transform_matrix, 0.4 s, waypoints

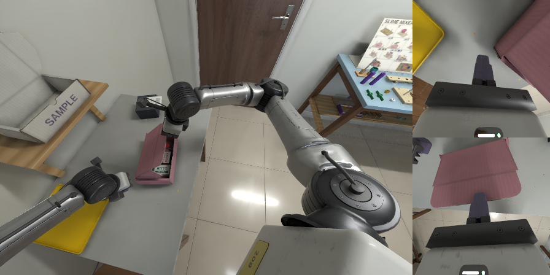R 494 -165 219, 35 31 -88, 66 -75 0, 0. L 518 72 89, 19 -6 -98, -34 -94 -1, 0. Base. Camera 205 -51 636, 34 -39 -85, -75 -66 0
right matrix: 0.664 0.659 0.354 0.494 0.579 -0.752 0.314 -0.165 0.473 -0.004 -0.881 0.219; gripper: 0.000
left matrix: 0.921 -0.339 0.190 0.518 -0.334 -0.941 -0.059 0.072 0.199 -0.009 -0.980 0.089; gripper: 0.000
base: 0.000 0.000 0.000

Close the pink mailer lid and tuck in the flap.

right matrix: 0.664 0.659 0.354 0.494 0.579 -0.752 0.314 -0.165 0.473 -0.003 -0.881 0.218
left matrix: 0.764 -0.642 0.060 0.570 -0.641 -0.767 -0.031 0.009 0.066 -0.015 -0.998 0.071
